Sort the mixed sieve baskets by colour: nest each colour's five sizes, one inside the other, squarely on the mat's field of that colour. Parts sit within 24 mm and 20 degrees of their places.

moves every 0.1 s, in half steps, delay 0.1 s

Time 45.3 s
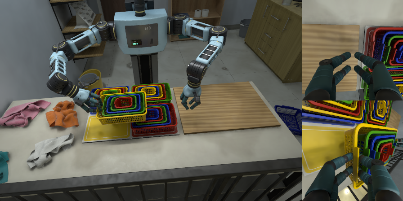C543 R420658408561579505579439508000t519496630i519508631m481507631r481495630e365616479 L535667417493600499401493492007t519512631i519488631m481488631r481511631e576607485

B500454500
B500462500
B500471500
B500480500
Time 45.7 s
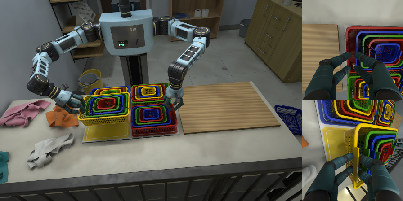C543 R400658407561579505579439508000t519496630i519508631m481507631r481495630e345616478 L515667416493600499401493492007t519512631i519488631m481488631r481511631e557607484

B500490500
hold
hold
R511526503 L503500533 B500500500
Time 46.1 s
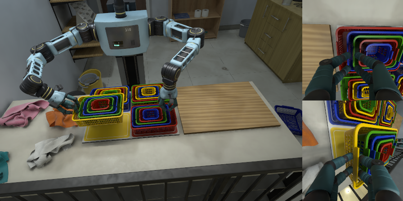C543 R395658406561579505579439508000t519496630i519508631m481507631r481495630e340616477 L510667415493600499401493492007t519512631i519488631m481488631r481511631e551607483

R516554502500498500500 L499498564
R514568503 L498498603
R510566505 L500498632
R506572503 L504500647
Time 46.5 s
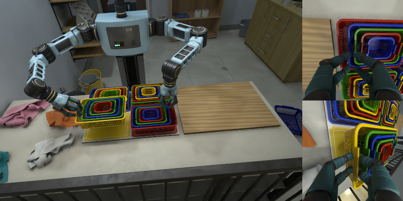C543 R397664406560579506579439508000t519496630i519508631m481507631r481495630e341618477 L510667422493600499401493492007t519512631i519488631m481488631r481511631e556607488

R504582504 L503500656
R503580503497500503500 L502506657
R500570503497500508500t500515493m500463469r500522489 L502514651
R500550503497502517500 L501522630
